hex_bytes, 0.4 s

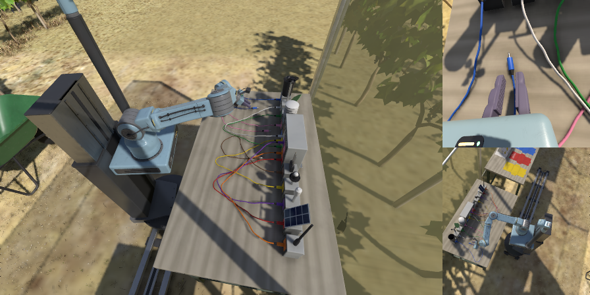R 121 774 953, 78 63 -2, -3 0 -100, 19. Camera 812, -5 77 63, 100 6 0

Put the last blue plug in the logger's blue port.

8477DE8ED8368047D5BE1
